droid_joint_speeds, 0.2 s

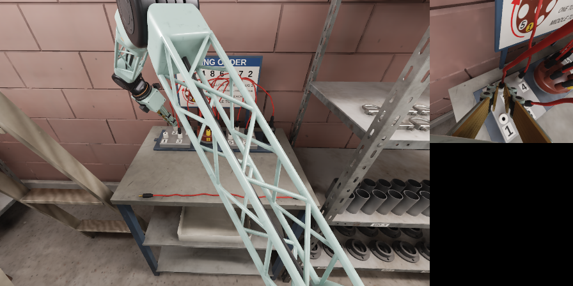R joints -24 47 77 -38 55 96, 977 239 99, 32 -41 -85, -77 -64 2, 15. Torso joints 28. Base. Head -12 37. Camera 64 191 612, 78 -17 -60, -21 -98 0

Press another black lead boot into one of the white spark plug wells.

[0.00, 0.02, 0.02, -0.01, -0.03, 0.03, 1.00, -0.001, 0.000, 0.000, 0.00, 0.00, 0.00]
